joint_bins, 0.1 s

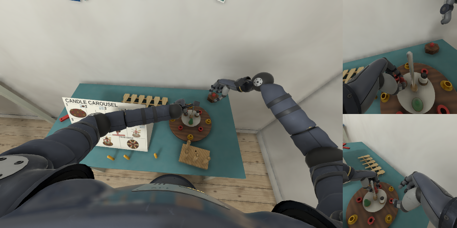R joints 43 39 -44 87 77 -58 3, 582 -142 235, -17 37 -91, 86 51 5, 21, tips 15 22 124, 15 72 125, 6 43 74, -10 40 66, -22 39 60. L joints 43 20 -78 87 7 -60 102, 557 -13 101, 11 -37 -92, -96 -27 -1, 4, tips 15 -31 124, 17 -57 126, 6 -44 68, -10 -41 61, -22 -40 55. Torso joints 816. Base. Camera 118 10 752, 52 8 -85, 15 -99 0

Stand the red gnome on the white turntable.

128 128 128 128 128 128 128 56 128 128 128 128 128 128 128 128 128 128 128 128 128 128 128 128 128 128 128 128 128 128 0 128 128 128 128 127 128 128 128 128 128 128 128 128 128 128 128 128 128 128
